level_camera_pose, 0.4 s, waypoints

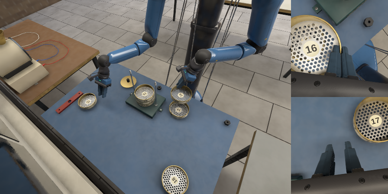R -339 715 553, -27 86 -43, -85 0 53, 24. L 157 671 563, -41 91 -3, -7 0 100, 5. Base. Camera 800, -6 81 59, 100 8 0
R415679388473586457415500553024 L539668391459591497493500600005 B500500500

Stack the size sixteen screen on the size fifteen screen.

L508657405462592510524500597000
